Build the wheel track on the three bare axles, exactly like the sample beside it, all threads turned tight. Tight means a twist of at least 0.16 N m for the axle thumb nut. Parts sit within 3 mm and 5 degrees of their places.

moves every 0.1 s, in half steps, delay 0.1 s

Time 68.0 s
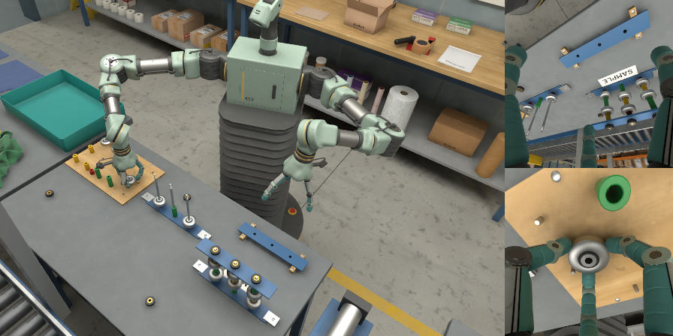C545 R392782508500600500502500600044t500469646i526515646m474514646e379698573 L538728448481598492579511440142t500582647i571459647m429459647e613691475

R519434489500508500500
R533414477500514500500
R549400463500520500500
R557392457500524500500e509460449
R560390453500526500500e512452443
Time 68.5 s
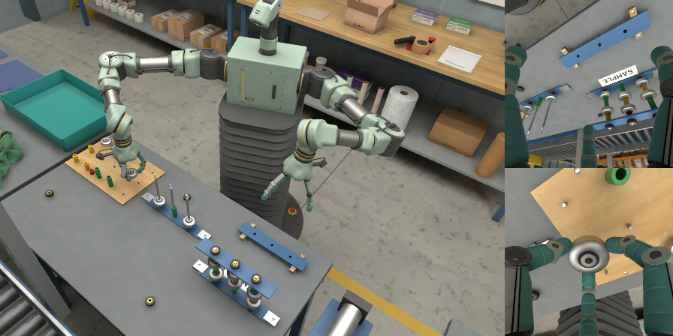C545 R398766504500600500511500599044t500469646i527515646m474514646e379694572 L538728448481598492579511440142t500582647i571459647m429459647e613691475

R562390453500528500500
R563394452500530500500
R567394450502532499500
R573404445500532500500
R581418439500532500500
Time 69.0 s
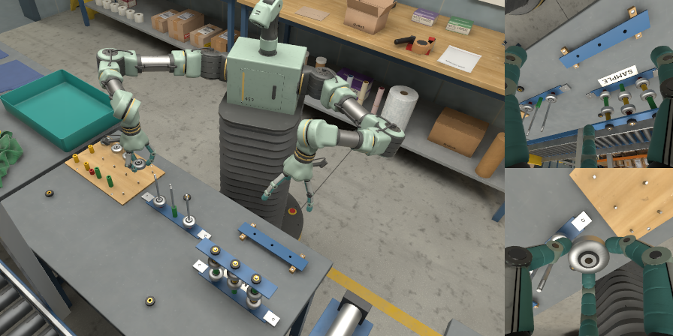C545 R412743492500600500533500594044t500469646i527515646m474514646e383684559 L538728448481598492579511440142t500582647i571459647m429459647e613691475

R590440430500530500500
R597460424500528500500
R599480424500526500500
R595492425500524500500
R581498437499520498500
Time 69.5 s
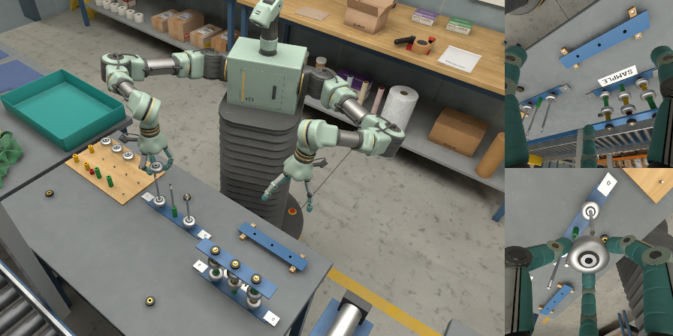C545 R432733476500600500553500585044t500469646i527515646m474514646e393677538 L539728447481598492579511440142t500582647i571459647m429459647e613691475

R562500453499514498500
R534498475
hold
R503496501
R499498503498500501500
